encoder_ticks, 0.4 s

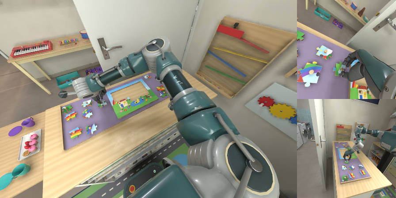R joints 97 18 -112 92 58 -73 101, 602 17 52, -2 0 -100, 96 -27 -2, 20, tips 16 29 125, 24 64 126, 6 64 126, -10 40 66, -21 39 59. Torso joints 623. Base. Camera 119 -42 541, 53 -33 -78, -53 -85 0
3150,2248,774,3100,2708,1216,3192,20,16,29,125,24,64,126,6,64,126,-10,40,66,-21,39,59,623,0,0,2048

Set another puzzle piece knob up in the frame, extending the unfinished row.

3134,2244,769,3092,2693,1224,3198,20,16,30,125,24,64,126,6,64,126,-10,40,66,-21,39,59,623,0,0,2048
